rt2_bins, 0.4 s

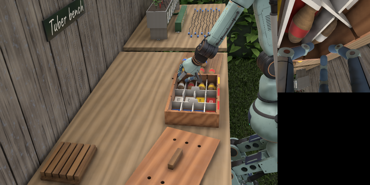R 396 49 78, 59 -21 -78, 79 35 50, 32, tips 0 -34 147, 18 11 147, -15 9 147. Base. Camera -30 1434 846, 38 -77 -50, -91 -40 -9

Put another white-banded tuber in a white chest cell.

0 128 127 136 128 128 128 198 128 128 128 128 128 128 128 128 128 128 128 128
